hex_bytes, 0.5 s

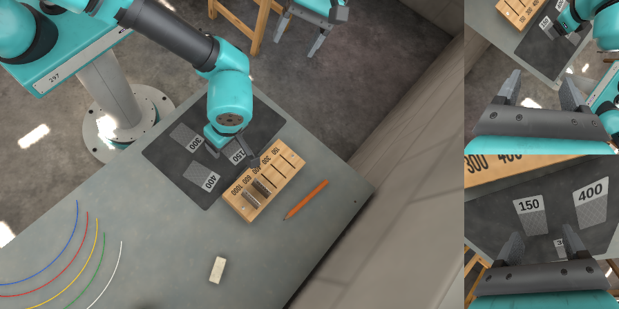R 24 626 269, -1 100 1, -71 0 -70, 68. L 162 447 424, -30 87 -39, -95 -22 23, 68. Camera 680, 6 94 35, 100 -7 0

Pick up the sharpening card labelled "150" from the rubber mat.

80A7918E680880881B46D84778380E79D8408F746D
